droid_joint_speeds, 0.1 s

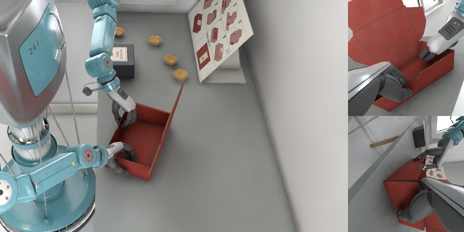R joints 36 43 -83 99 -1 -22 0, 410 -118 810, 61 -6 -79, 9 100 0, 29, tips 16 29 123, 21 75 125, 4 71 125. L joints 33 31 -83 109 -3 -62 90, 346 32 827, -2 -26 -97, -100 9 -1, 0, tips 14 -40 124, 19 -51 124, 5 -52 123. Torso joints 406. Base. Camera 567 -756 1956, -4 61 -79, 97 20 11

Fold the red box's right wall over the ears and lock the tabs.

[0.00, 0.00, 0.00, 0.00, 0.00, 0.00, 0.00, 0.91, 0.001, 0.028, -0.006, 0.001, -0.018, -0.005, 0.000, -0.015, -0.004, 0.00, 0.00, 0.00, 0.00, 0.00, 0.00, 0.00, 1.00, 0.000, 0.000, 0.000, 0.000, 0.000, 0.000, 0.000, 0.000, 0.000, 0.000, 0.000, 0.000, 0.00]
